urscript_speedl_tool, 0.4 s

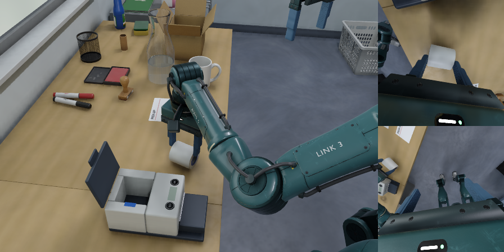R 291 330 788, 0 100 0, 79 0 61, 110. L 0 597 655, -1 100 2, -86 -2 50, 62. Camera 660, 1 63 78, 100 -2 0

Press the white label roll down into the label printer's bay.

speedl(in_tool([0.000, 0.000, 0.000, 0.00, 0.00, 0.00]), a=5) # right
rq_move(0) # right
speedl(in_tool([0.010, -0.002, -0.062, 0.01, 0.00, 0.30]), a=5) # left
rq_move(126) # left
